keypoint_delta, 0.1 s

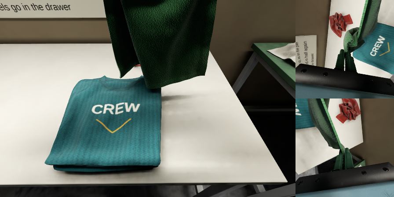R 141 22 356, -1 85 52, -1 -52 85, 3. L -79 21 354, -1 85 53, 1 53 -85, 5. Base. Head 0 48. Camera 1214, 0 74 67, 100 0 0

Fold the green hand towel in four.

R500500500500497504500502496 L500500500499497504499503496 B496520501
